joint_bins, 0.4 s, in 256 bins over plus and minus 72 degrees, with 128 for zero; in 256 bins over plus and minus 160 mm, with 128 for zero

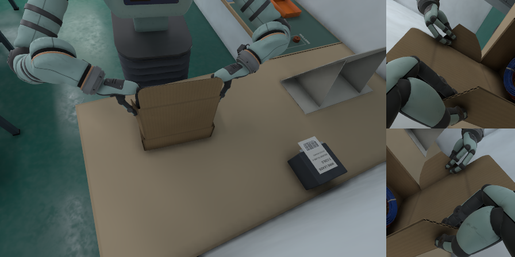R joints 44 39 -14 110 103 -86 -12, 507 -102 192, 29 27 -92, 13 94 31, 2, tips 10 26 104, 18 35 103, 4 47 103. L joints 47 49 -23 111 104 -73 -14, 505 107 192, 30 -26 -92, -15 94 -31, 3, tips 11 -25 104, 16 -35 102, 4 -47 103. Torso joints 229. Base. Camera 819 -87 628, -46 22 -86, 26 96 10

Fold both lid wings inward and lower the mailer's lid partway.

117 125 129 145 105 136 134 0 128 128 128 128 128 128 128 128 128 117 126 130 145 101 135 141 0 128 128 128 128 128 128 128 128 128 128 128 128 128
